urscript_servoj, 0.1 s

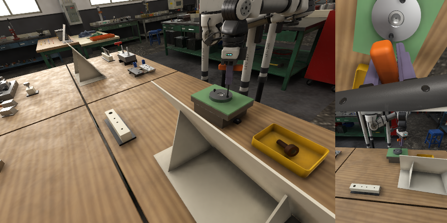R joints -106 105 78 119 -109 -93 -127, 531 284 166, 0 1 -100, -93 -38 0, 17. Torso joints 626. Base. Camera 1045 574 429, -49 -66 -56, -75 65 -11
servoj([-1.8578, 1.8382, 1.3553, 2.0748, -1.9001, -1.6261, -2.2135])
rq_move(215)
set_torso([0.626])
set_base([0.000, 0.000, 0.0000])

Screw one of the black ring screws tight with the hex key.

servoj([-1.8505, 1.8114, 1.3471, 2.0702, -1.8929, -1.6467, -1.8867])
rq_move(255)
